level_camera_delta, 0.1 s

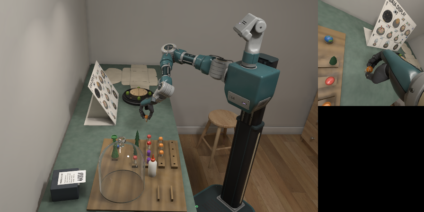R -24 843 1383, 1 100 0, -87 1 49, 17, tips 15 30 124, 24 61 126, 6 62 125, -10 42 57, -22 41 52. Base. Camera 965, 3 49 87, 100 -6 0

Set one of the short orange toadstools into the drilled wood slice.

R478502566500499501486t501508498i499494498m500497499r500500501l500500500 B500500500
